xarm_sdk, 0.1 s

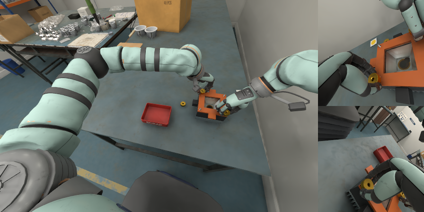R 490 -99 85, 0 0 -100, -37 93 0, 20, tips 13 24 104, 18 56 105, 3 56 104. L 572 4 86, 0 0 -100, -69 73 1, 20, tips 12 -24 104, 17 -56 105, 4 -57 105. Base. Camera 215 31 465, 49 29 -82, 36 -92 -11
right.set_servo_cartesian([489.7, -98.7, 85.0, 179.8, -0.1, -158.4])
right.set_gripper_position(209)
right.move_thumb(13.3, 23.5, 103.7)
right.move_index(17.8, 55.9, 105.1)
right.move_middle(2.9, 55.9, 104.3)
left.set_servo_cartesian([572.0, 4.3, 85.8, 179.7, -0.1, -136.6])
left.set_gripper_position(208)
left.move_thumb(12.4, -24.2, 104.0)
left.move_index(17.4, -55.9, 104.9)
left.move_middle(3.5, -57.2, 105.1)
base.move(0.0, 0.0, 0.0)

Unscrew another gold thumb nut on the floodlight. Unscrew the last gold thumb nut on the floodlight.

right.set_servo_cartesian([489.8, -98.6, 85.4, 180.0, -0.2, -141.6])
right.set_gripper_position(56)
right.move_thumb(13.3, 29.0, 102.7)
right.move_index(17.8, 51.0, 104.1)
right.move_middle(3.0, 53.9, 103.8)
left.set_servo_cartesian([573.4, 4.0, 86.1, 179.9, 0.0, -117.9])
left.set_gripper_position(51)
left.move_thumb(13.3, -29.6, 103.0)
left.move_index(17.4, -51.2, 104.4)
left.move_middle(3.5, -54.6, 104.6)
base.move(-0.1, 0.0, 0.0)
